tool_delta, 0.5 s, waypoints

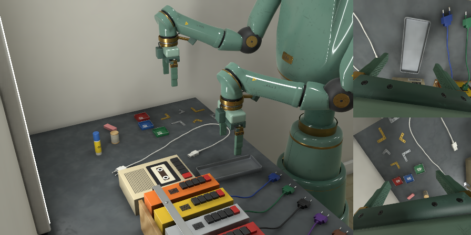R -40 555 1331, 0 100 0, 26 0 -97, 110. L 146 654 1043, 0 100 0, 26 0 -97, 110. Base. Camera 1548, -1 48 88, 100 3 0

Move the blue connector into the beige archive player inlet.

R499500518 L500500519 B500500500
